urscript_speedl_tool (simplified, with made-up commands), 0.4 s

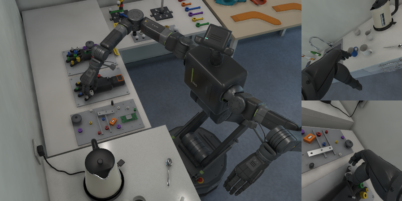R -278 1322 1102, -3 100 -5, -60 -6 -80, 34, tips 15 23 124, 24 72 126, 6 71 125, -10 40 62, -21 40 56. L 356 1050 481, 0 100 0, 83 0 55, 96, tips 15 12 123, 21 -106 124, 4 -106 125, -13 -107 122, -28 -104 102. Base. Camera 2250, 3 78 62, 100 -4 0

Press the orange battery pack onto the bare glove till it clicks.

right: speedl(in_tool([0.109, 0.024, 0.001, 0.02, -0.04, 0.71]), a=5)
right: rq_move(164)
right: set_thumb([0.000, 0.000, 0.000])
right: set_index([0.000, 0.000, 0.000])
right: set_middle([0.000, 0.000, 0.000])
right: set_ring([0.000, -0.001, 0.007])
right: set_little([0.001, -0.002, 0.003])
left: speedl(in_tool([0.000, 0.000, 0.000, 0.00, 0.00, 0.00]), a=5)
left: rq_move(0)
left: set_thumb([0.000, 0.000, 0.000])
left: set_index([0.000, 0.000, 0.000])
left: set_middle([0.000, 0.000, 0.000])
left: set_ring([0.000, 0.000, 0.000])
left: set_little([0.000, 0.000, 0.000])
set_base([0.000, 0.000, 0.000])
